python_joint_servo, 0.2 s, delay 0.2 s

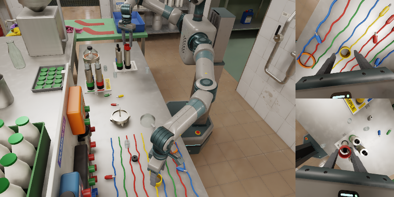R joints 111 31 -97 110 -72 87 24, 537 -112 223, 0 -1 -100, 80 -60 0, 52. L joints 84 80 -90 39 94 -85 -74, 417 899 56, 0 -1 -100, 55 83 0, 76. Torso joints 600. Base. Camera 531 1359 888, -9 -77 -64, -100 9 4
right.servo_j([1.938, 0.549, -1.701, 1.926, -1.258, 1.527, 0.417])
right.gripper.move(0.052)
left.servo_j([1.460, 1.388, -1.566, 0.680, 1.647, -1.489, -1.295])
left.gripper.move(0.076)
torso.move(0.600)
base.move(0.000, 0.000, 0.000)

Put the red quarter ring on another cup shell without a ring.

right.gripper.move(0.047)
left.servo_j([1.459, 1.380, -1.566, 0.665, 1.642, -1.487, -1.299])
